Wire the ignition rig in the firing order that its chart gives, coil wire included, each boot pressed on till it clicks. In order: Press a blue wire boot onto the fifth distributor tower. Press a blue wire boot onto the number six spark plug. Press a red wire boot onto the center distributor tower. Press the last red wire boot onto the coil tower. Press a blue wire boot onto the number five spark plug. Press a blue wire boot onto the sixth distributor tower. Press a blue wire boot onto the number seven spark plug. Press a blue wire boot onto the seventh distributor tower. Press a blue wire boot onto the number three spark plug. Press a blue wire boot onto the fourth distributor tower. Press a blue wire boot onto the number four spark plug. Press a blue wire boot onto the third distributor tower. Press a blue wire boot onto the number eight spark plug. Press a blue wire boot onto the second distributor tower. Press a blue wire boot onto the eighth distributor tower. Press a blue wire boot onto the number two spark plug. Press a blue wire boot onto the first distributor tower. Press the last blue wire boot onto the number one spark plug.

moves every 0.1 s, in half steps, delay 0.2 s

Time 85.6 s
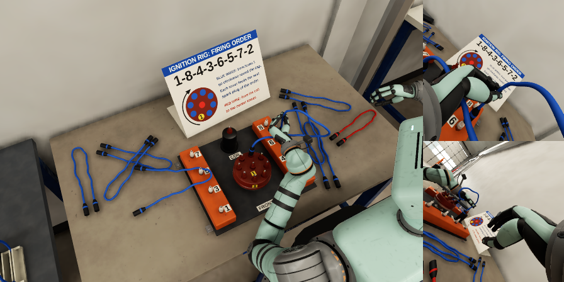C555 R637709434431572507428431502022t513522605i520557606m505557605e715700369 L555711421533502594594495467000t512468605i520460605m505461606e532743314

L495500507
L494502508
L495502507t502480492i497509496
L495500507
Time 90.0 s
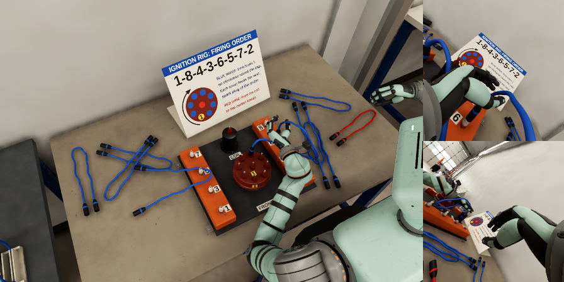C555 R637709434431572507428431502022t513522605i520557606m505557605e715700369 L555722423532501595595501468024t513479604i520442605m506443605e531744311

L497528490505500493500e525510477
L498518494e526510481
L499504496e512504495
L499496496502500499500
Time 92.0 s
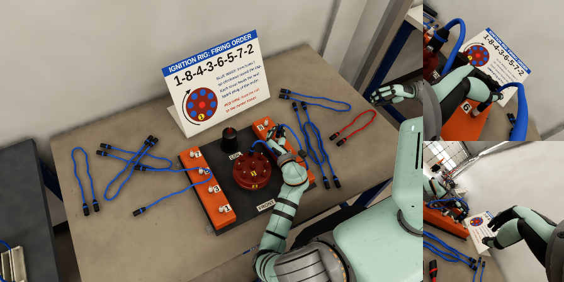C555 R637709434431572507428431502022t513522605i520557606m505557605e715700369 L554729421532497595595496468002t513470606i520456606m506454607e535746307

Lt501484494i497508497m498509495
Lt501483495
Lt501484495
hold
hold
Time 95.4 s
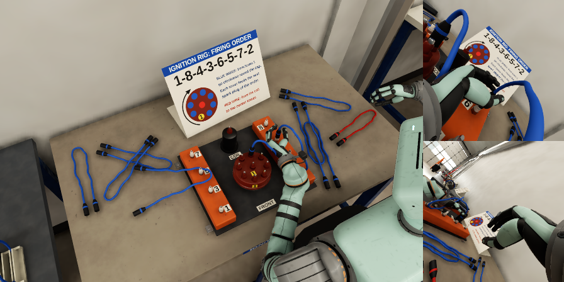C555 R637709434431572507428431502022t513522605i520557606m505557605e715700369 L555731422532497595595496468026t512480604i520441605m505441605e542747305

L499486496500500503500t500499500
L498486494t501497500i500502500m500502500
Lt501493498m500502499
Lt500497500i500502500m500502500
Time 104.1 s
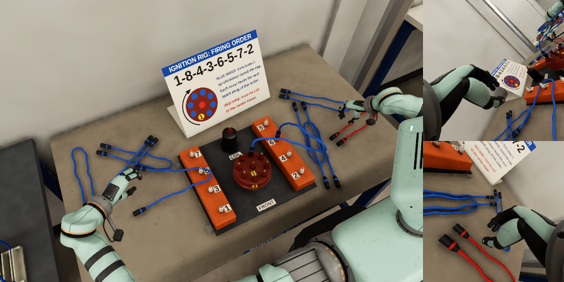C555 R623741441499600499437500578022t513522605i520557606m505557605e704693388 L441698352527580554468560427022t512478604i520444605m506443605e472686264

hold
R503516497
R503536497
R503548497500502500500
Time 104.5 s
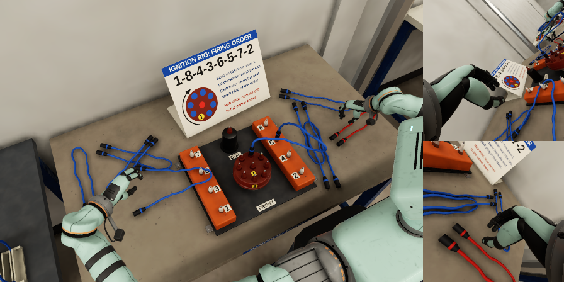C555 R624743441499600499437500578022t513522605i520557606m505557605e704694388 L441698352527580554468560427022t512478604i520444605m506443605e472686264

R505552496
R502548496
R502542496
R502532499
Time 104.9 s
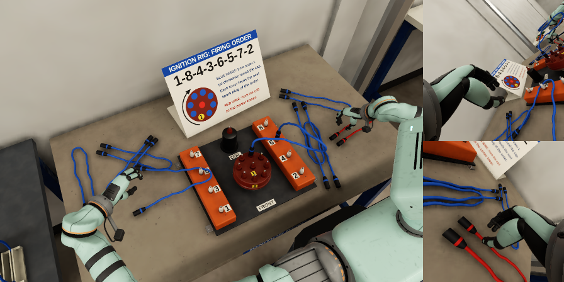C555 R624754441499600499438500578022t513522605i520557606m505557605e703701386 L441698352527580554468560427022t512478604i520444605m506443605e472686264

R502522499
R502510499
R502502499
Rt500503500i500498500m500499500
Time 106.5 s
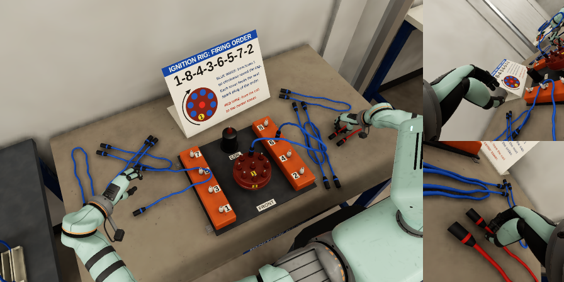C555 R624760441499600499438500578005t514533602i519550604m505551604e702704385 L441698352527580554468560427022t512478604i520444605m506443605e472686264

R502454499507502505500i499494498
R498446494519506513500t501513495i499493498m499494498
R492442491527506519500m499493498
R488438489529504522500i499492498m499493497
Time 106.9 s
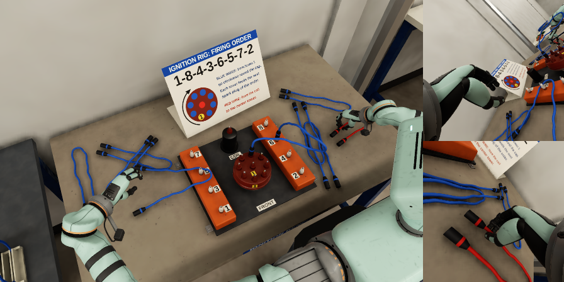C555 R623750440493599508440489580004t514533603i519550605m505550604e704702384 L441698352527580554468560427022t512478604i520444605m506443605e472686264

R483436489531504521500
R477436488531504521500t501514495m500492497
R474438485529502522500i499492497
R472438482529500522500t501515494
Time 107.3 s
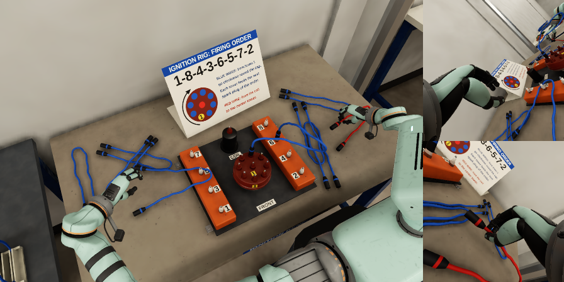C555 R619738439479594528446466576004t513533603i519549605m505550605e707706376 L441698352527580554468560427022t512478604i520444605m506443605e472686264

R468436480531498521500i499491497
R464436478531496521500
R462438477531494521500m499492496
R460440474532492520500t501516494
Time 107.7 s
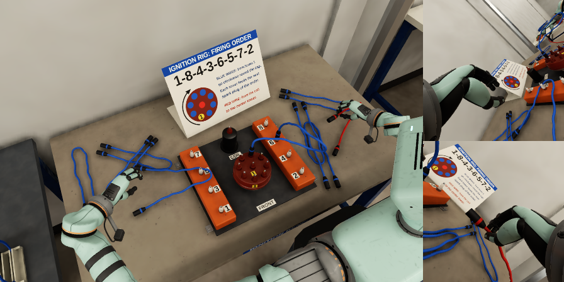C555 R611724435465581547452442566004t514533603i520549605m505549605e705716371 L441698352527580554468560427022t512478604i520444605m506443605e472686264

R456440472532490520500
R453442469531488518500
R450446466530488514500
R446446464530486511500m500491496
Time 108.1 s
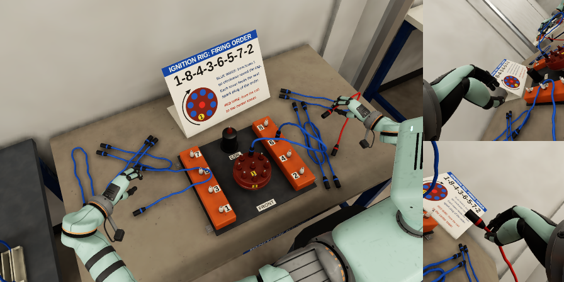C555 R601711430451563560458422546004t514533604i520549605m505549605e697726367 L441698352527580554468560427022t512478604i520444605m506443605e472686264

R441450461531482508500
R438454458531480506500
R437458456530480501500i499490496e463504534
R436464455530482496500e465496545
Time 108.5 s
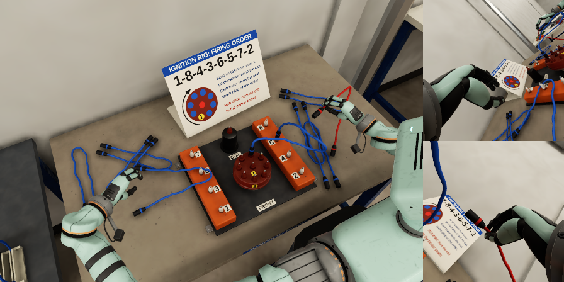C555 R587700422440545566458412522004t514533604i520550605m505549605e688732370 L441698352527580554468560427022t512478604i520444605m506443605e472686264

R435470453529482491500
R435474453527482485500
R437480453527486480500
R439488455528490477500
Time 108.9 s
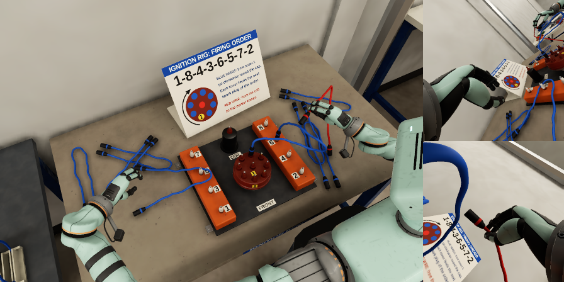C555 R572693412434534567451413497004t514533604i520549605m506549605e679730381 L441698352527580554468560427022t512478604i520444605m506443605e472686264

R440492456526492475500
R444496458525494474500
R447500461524498472500
R449502464524500472500
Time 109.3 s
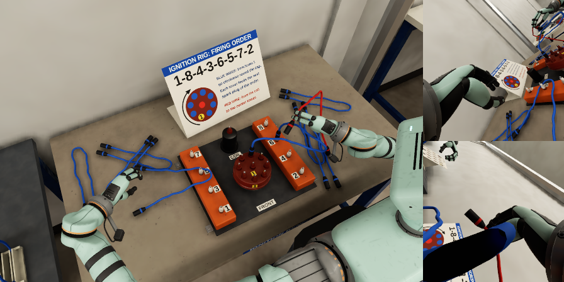C555 R558691402436532570437426477004t515533604i521550605m506548605e666725392 L441698352527580554468560427022t512478604i520444605m506443605e472686264

R452506465524502472500e428474532
R455508465524504472500
R457510468524506472500
R460510471523508475500t500517493
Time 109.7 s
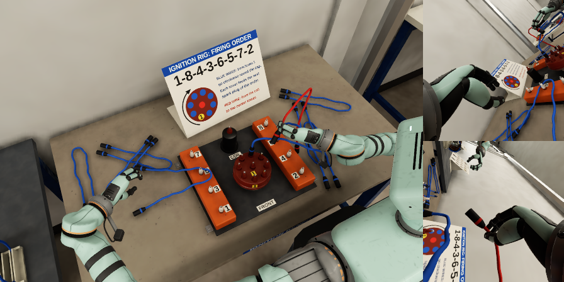C555 R547693395445531577423446466004t515533604i521549605m506549605e650720399 L441698352527580554468560427022t512478604i520444605m506443605e472686264

R463512474523510475500
R464514476523512475500
R465518477525512477500
R469520479525512477500
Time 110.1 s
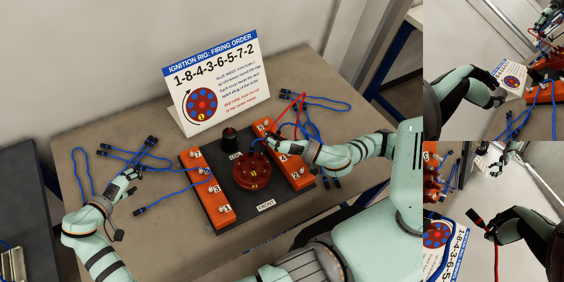C555 R538696390456525587412468465004t515533604i521550605m506548605e634720397 L441698352527580554468560427022t512478604i520444605m506443605e472686264

R473520481523514478500e443496482
R476522484525516479500
R478526487525516479500
R483530489525516479500
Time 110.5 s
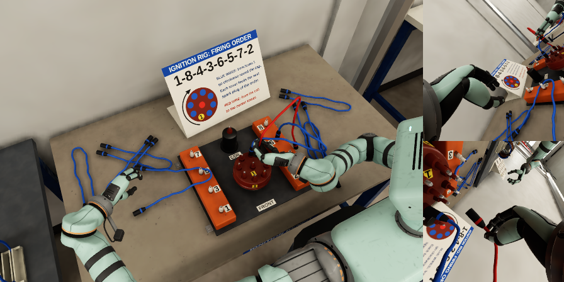C555 R531701386470514594405490471004t515532604i521549605m506548605e622720393 L441698352527580554468560427022t512478604i520444605m506443605e472686264

R491530492521514485500
R498528494512508493500
R502520499505504496500
R503508500
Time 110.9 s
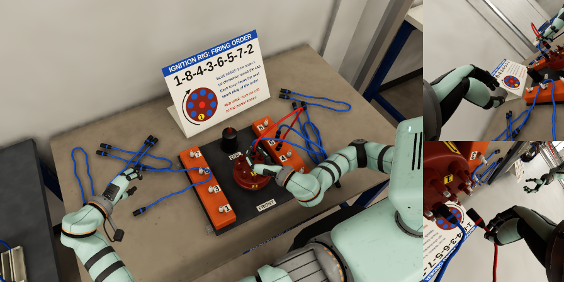C555 R529708385481502598402504480004t515532604i521549605m506548605e617721388 L441698352527580554468560427022t512478604i520444605m506443605e472686264

hold
hold
hold
hold
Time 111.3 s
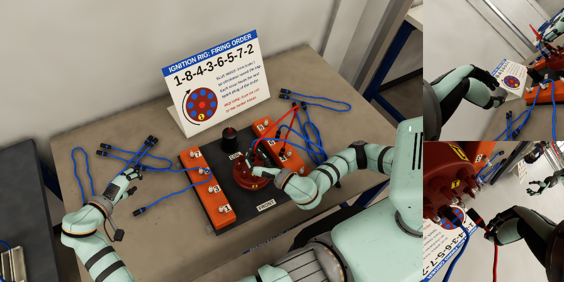C555 R529710385481502598402505481004t515532604i521549605m506548605e617722388 L441698352527580554468560427022t512478604i520444605m506443605e472686264

hold
hold
R506498498t500516493i498490497
R509502498
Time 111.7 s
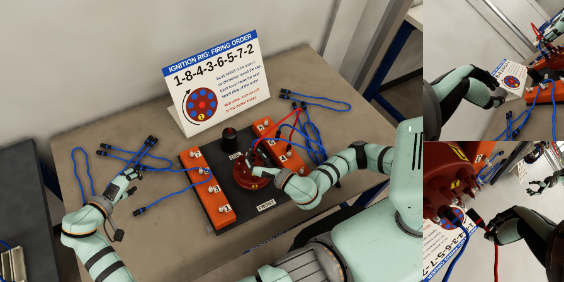C555 R529710385481502598402505481004t515532604i521549605m506548605e617722388 L441698352527580554468560427022t512478604i520444605m506443605e472686264

R512504498
R510504499
R506506500
R504508499
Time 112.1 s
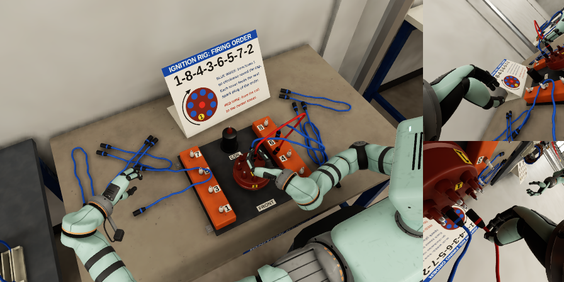C555 R530711385481502598402505481004t515532604i520549606m505548605e618723388 L441698352527580554468560427022t512478604i520444605m506443605e472686264

R503508497t500516494
R502508499
R500508500502500499500
R500508500502500496500
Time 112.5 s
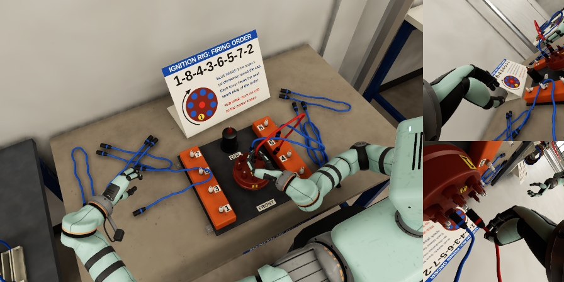C555 R530713384481502598402505481004t515532604i520549606m505548605e619723388 L441698352527580554468560427022t512478604i520444605m506443605e472686264

R499506498
R497506497500500497500
R499508498500500497500
R502510499e498494504
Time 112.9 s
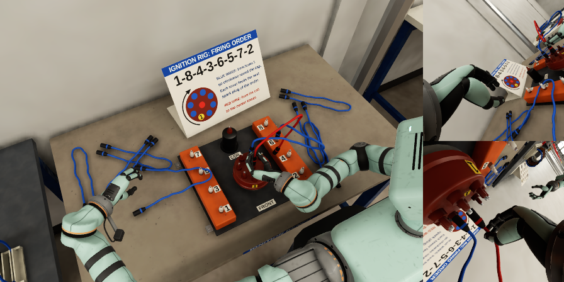C555 R529715384481501598402507481004t515532604i520549606m505548605e619723387 L441698352527580554468560427022t512478604i520444605m506443605e472686264

R502510499
R503510500
R503512500
R502512499
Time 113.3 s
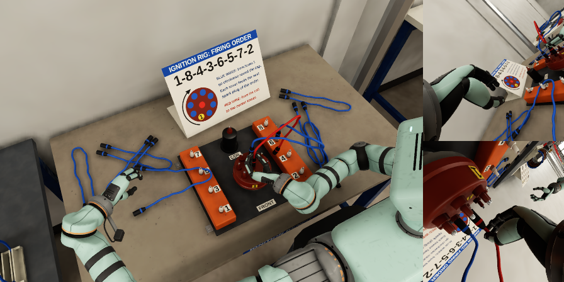C555 R529717384481501598402508481004t514532604i520549606m505548605e619723388 L441698352527580554468560427022t512478604i520444605m506443605e472686264

R502514499
R503516500
R501518502
R501518502
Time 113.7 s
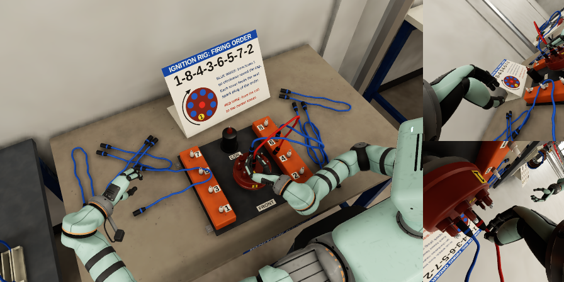C555 R529719384481501598402508481004t514532604i520549606m505548605e619723387 L441698352527580554468560427022t512478604i520444605m506443605e472686264

R503518500t501517493
hold
hold
hold
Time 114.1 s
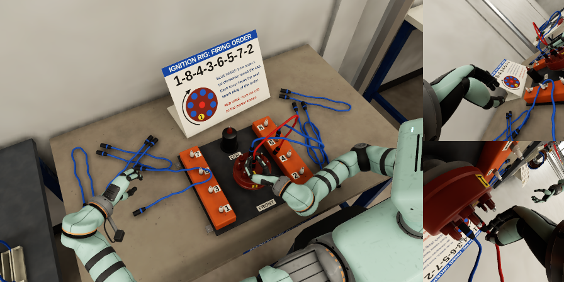C555 R529721384481501598402507481004t509531604i520548605m505547604e619724387 L441698351527580554468560427022t512478604i520444605m506443605e472686264

hold
R503504500m500493497
R503500500t505511496i499495498m500496498
R503500500t504498499i500504499m500505500
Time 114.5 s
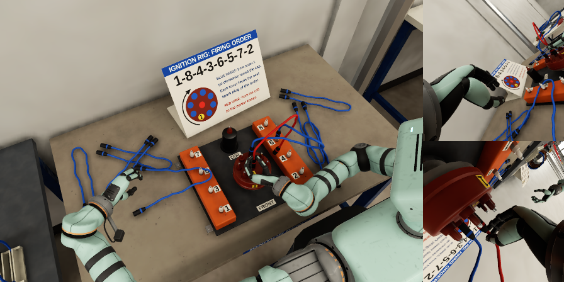C555 R529720384481501598402508481004t509531604i520548605m505547604e619724387 L441698352527580554468560427022t512478604i520444605m506443605e472686264

Rt504491500i500508500m500509501
Rt505491500i500509500m500510501
Rt503492501m500506501
Rt500497500i500502500
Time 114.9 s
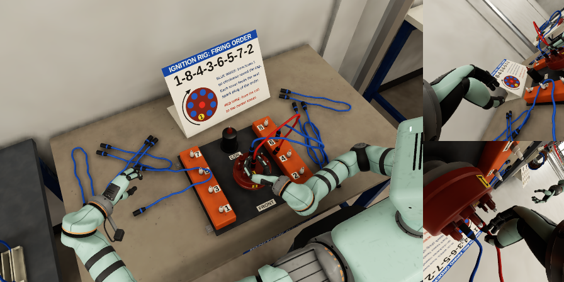C555 R529721384481502598402508481017t513525604i520555605m505555605e619724387 L441698352527580554468560427022t512478604i520444605m506443605e472686264

R506496495
R509496479
R510496463498498501500
R512494456488494502500
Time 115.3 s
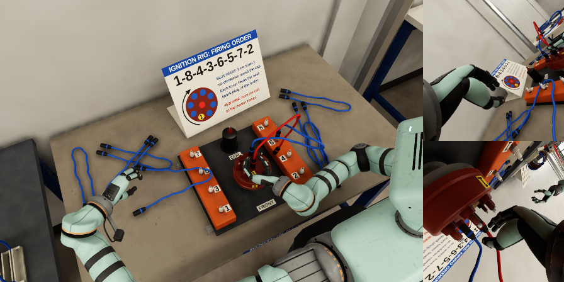C555 R530721382481502598402508481022t513522604i520557605m505557605e619725386 L441698352527580554468560427022t512478604i520444605m506443605e472686264

R515492456478490505500t500500501
R519490466471486509500e513508500
R520490478468484509500
R520490486468484511500
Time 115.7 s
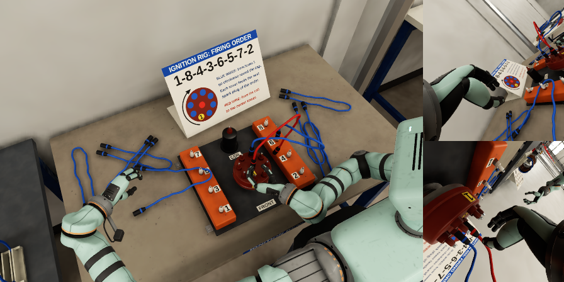C555 R532720373474515595404501473023t513522605i520557605m505557605e621728383 L441698352527580554468560427022t512478604i520444605m506443605e472686264

R519492492469486513500 L503496500
R520494496469486513500
R523494499469486516500
R524496504469488516500
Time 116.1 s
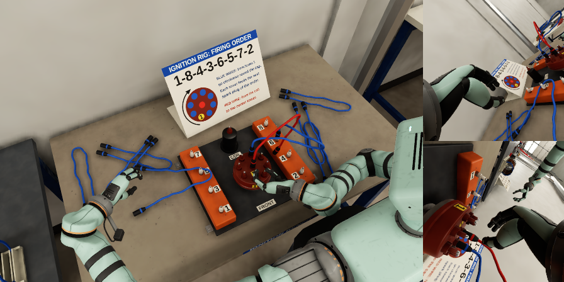C555 R535720371461535585408485464022t513522605i520557605m505557605e628729386 L441698352527580554468560427022t512478604i520444605m506443605e472686264

R524498506470488517500
R523500509470488517500e556490523
R523502512469490519500e558490519
R524502513470490520500
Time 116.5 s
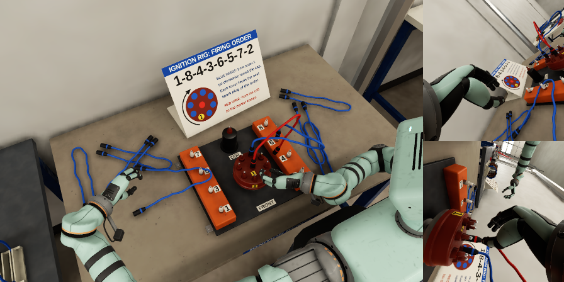C555 R540720372448548571415465461022t513522605i520557605m505557605e640728390 L441698352527580554468560427022t512478604i520444605m506443605e472686264

R526504515470490520500
R525506518470492520500
R525506518470494520500
R525506518470494520500
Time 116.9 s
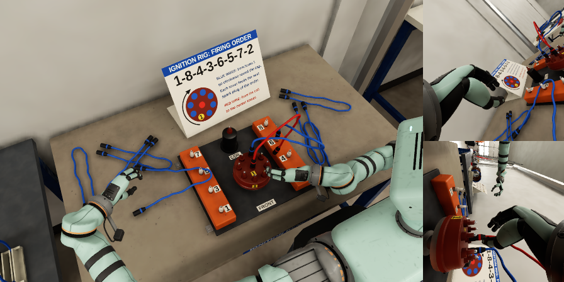C555 R544722375436554555424444467022t513522605i520557605m505557605e654728392 L441698352527580554468560427022t512478604i520444605m506443605e472686264

R525508521470496520500
R526510522470496520500
R525510523470496520500
R525510523470498520500
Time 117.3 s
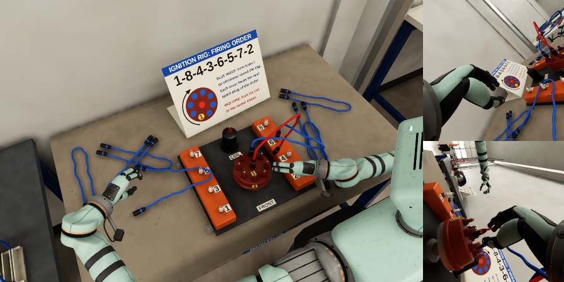C555 R549724379426555539435427479022t513522605i520557605m505557605e667730386 L441698352527580554468560427022t512478604i520444605m506443605e472686264

R525510523467500520500
R525510523467500520500
R525512526469500519500
R525512526467500517500
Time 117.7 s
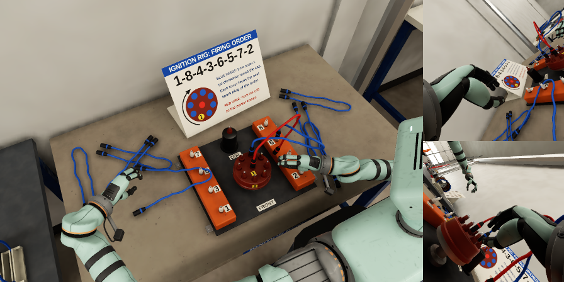C555 R554726384418552525446416498022t513522605i520557605m505557605e675735375 L441698352527580554468560427022t512478604i520444605m506443605e472686264

R525510526467500517500
R526510528467500517500
R525510526466500515500
R523510528465500514500
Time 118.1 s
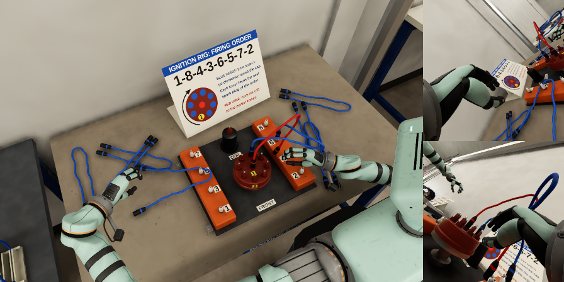C555 R559729390412546512457412520022t513522605i520557605m505557605e679738366 L441698352527580554468560427022t512478604i520444605m506443605e472686264

R523510528466500513500
R523510528466500513500
R523510528466500513500
R523510528465500511500
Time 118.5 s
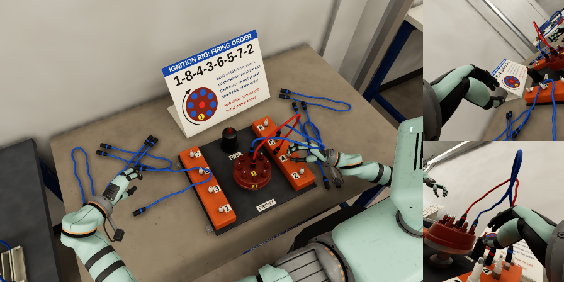C555 R564732395407538500466417543022t513522605i520557605m505557605e680739362 L441698352527580554468560427022t512478604i520444605m506443605e472686264

R523508528465500511500
R520508527465498511500
R520508527464498510500
R519506526464496510500
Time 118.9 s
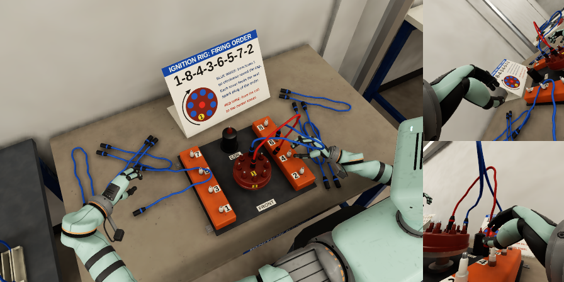C555 R568734401405529490472429564022t513522605i520557605m505557605e682738362 L441698352527580554468560427022t512478604i520444605m506443605e472686264

R519506526466496510500
R519504526465496508500
R516504526465494508500
R515504524465492508500
